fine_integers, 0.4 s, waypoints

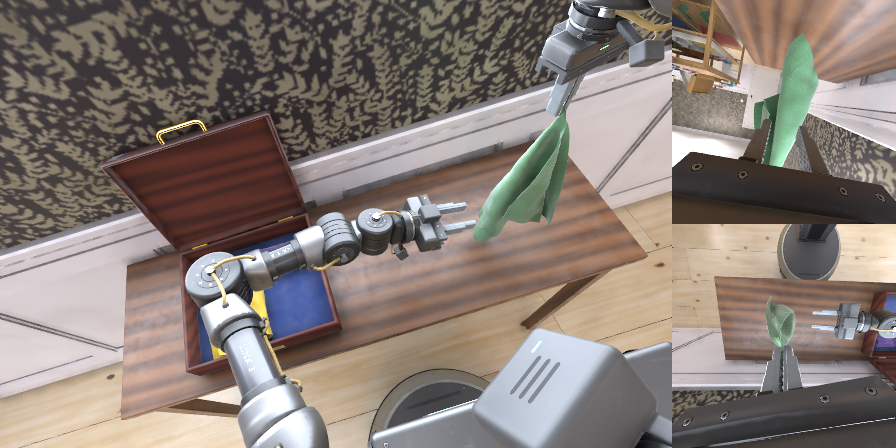R 481 -246 431, -7 4 -100, -25 97 5, 2. L 469 -127 178, 0 -97 -25, 100 -1 0, 35. Base. Camera 128 145 883, 51 -1 -86, -26 -95 -15
48149,-24551,43135,3905,-30534,-699,185,46890,-12738,17814,14011,13879,-10774,3536,0,0,0

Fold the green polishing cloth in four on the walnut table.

48145,-24556,43145,3913,-30532,-691,191,46892,-12733,17818,14011,13880,-10772,3536,-1,0,0
